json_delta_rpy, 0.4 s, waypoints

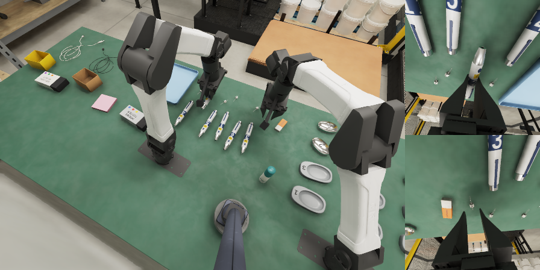R 390 44 42, 25 5 -97, -20 98 0, 30. L 362 288 38, 26 1 -97, -8 100 -1, 17. Camera -103 35 629, 43 26 -86, 52 -85 0

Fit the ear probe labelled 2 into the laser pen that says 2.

{"right": {"position": {"x": -0.1, "y": 0.0, "z": 0.0}, "rotation": {"roll": -0.1, "pitch": 0.1, "yaw": 0.0}, "grip": 0.41}, "left": {"position": {"x": 40.5, "y": -18.1, "z": 62.9}, "rotation": {"roll": -14.9, "pitch": -3.5, "yaw": -0.1}, "grip": 0.09}}
